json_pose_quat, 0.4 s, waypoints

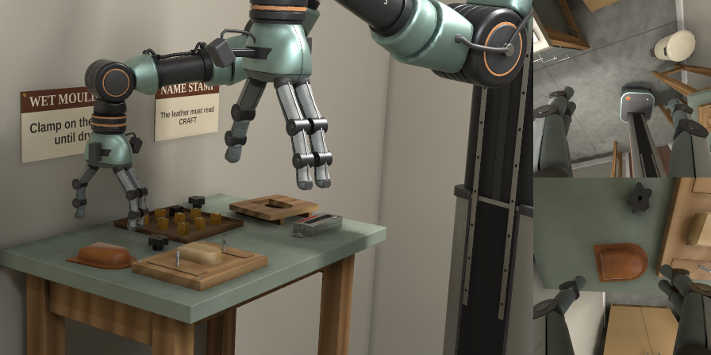R 469 -401 82, 1 0 -100, -46 89 0, 103, tips 0 -61 146, 12 60 147, -12 59 146. L 569 215 295, 0 0 -100, 0 -100 0, 126, tips 0 75 145, 12 -74 147, -12 -74 147. Base. Camera 1116 973 469, -57 -80 -20, -82 57 5
{"right": {"position": [0.469, -0.401, 0.082], "rotation": [0.003, -0.234, 0.972, 0.001], "gripper": 0.103, "thumb": [0.000, -0.061, 0.146], "index": [0.012, 0.060, 0.147], "middle": [-0.012, 0.059, 0.146]}, "left": {"position": [0.569, 0.215, 0.295], "rotation": [0.000, -1.000, 0.000, 0.001], "gripper": 0.126, "thumb": [0.000, 0.075, 0.145], "index": [0.012, -0.074, 0.147], "middle": [-0.012, -0.074, 0.147]}, "base": [0.000, 0.000, 0.000]}

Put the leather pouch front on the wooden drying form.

{"right": {"position": [0.468, -0.401, 0.078], "gripper": 0.101, "thumb": [0.000, -0.058, 0.146], "index": [0.012, 0.057, 0.147], "middle": [-0.012, 0.057, 0.146]}, "left": {"rotation": [0.000, -1.000, 0.000, 0.000]}}
